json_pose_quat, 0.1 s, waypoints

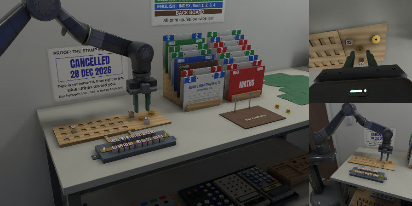R 684 -272 903, 0 0 -100, 90 -44 0, 36. Base. Camera -112 -1001 1343, 72 60 -36, 64 -77 0
{"arm": {"position": [0.684, -0.272, 0.903], "rotation": [0.001, -0.850, -0.527, 0.002], "gripper": 0.036}, "base": [0.000, 0.000, 0.000]}

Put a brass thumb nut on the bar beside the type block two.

{"arm": {"position": [0.684, -0.271, 0.902], "rotation": [0.000, -0.852, -0.524, 0.001]}}
